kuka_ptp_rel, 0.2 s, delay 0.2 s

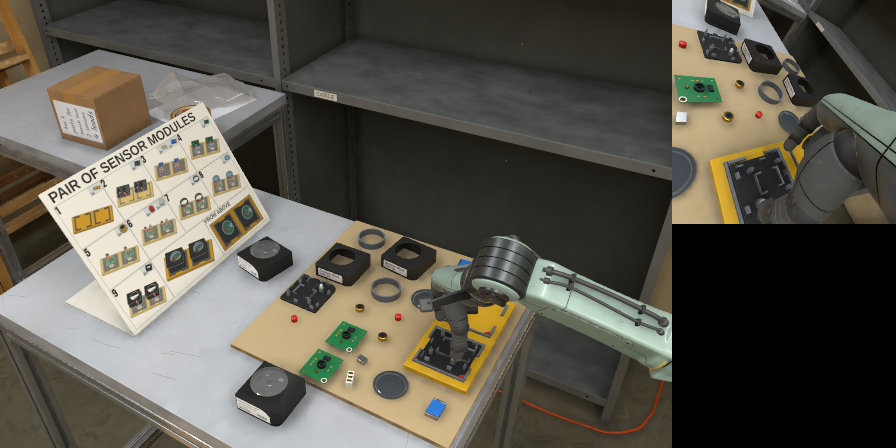R joints -4 0 111 -33 -93 58, 525 -71 68, 0 0 -100, 48 -88 0, 47, tips 19 11 149, 19 101 150, 8 53 78, -14 50 70. Torso joints 832. Base. Camera 416 696 829, 30 -76 -58, -94 -34 -3

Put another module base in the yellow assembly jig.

PTP_REL {A1 1.93, A2 1.94, A3 -2.30, A4 2.63, A5 4.08, A6 -7.98}
GRIP(47.4)
SET_middle({middle_x 0.0, middle_y 0.1, middle_z 1.7})
SET_ring({ring_x 0.0, ring_y 0.9, ring_z 1.5})
